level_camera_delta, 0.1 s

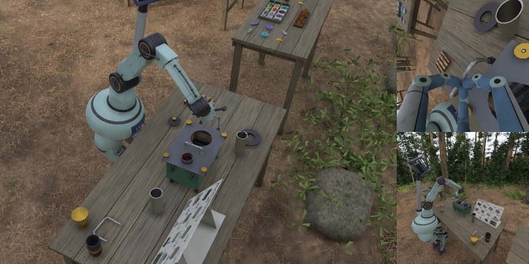R 119 1330 1421, 23 76 60, -34 65 -68, 3, tips 0 -14 132, 6 4 133, -5 4 133. Base. Camera 1575, 3 71 70, 100 -5 0

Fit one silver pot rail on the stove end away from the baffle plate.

R500512500500500500497t500507496i491494492m510492491 B500500500
